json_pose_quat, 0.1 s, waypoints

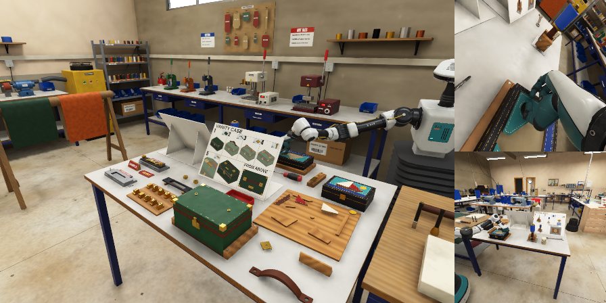R 362 -783 877, 0 0 -100, -23 -97 0, 3, tips 17 34 106, 18 58 108, 6 45 62, -10 43 56, -22 41 51. Base. Camera 1758 -438 1457, -83 -42 -37, -45 89 0
{"arm": {"position": [0.362, -0.783, 0.877], "rotation": [0.002, 0.993, -0.115, 0.000], "gripper": 0.003, "thumb": [0.017, 0.034, 0.106], "index": [0.018, 0.058, 0.108], "middle": [0.006, 0.045, 0.062], "ring": [-0.010, 0.043, 0.056], "little": [-0.022, 0.041, 0.051]}, "base": [0.000, 0.000, 0.000]}

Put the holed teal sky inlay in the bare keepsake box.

{"arm": {"rotation": [-0.002, 0.994, -0.114, 0.002], "gripper": 0.005, "thumb": [0.017, 0.032, 0.106], "index": [0.018, 0.060, 0.108], "middle": [0.006, 0.044, 0.063], "ring": [-0.011, 0.043, 0.056], "little": [-0.021, 0.041, 0.052]}, "base": [0.001, 0.001, -0.001]}
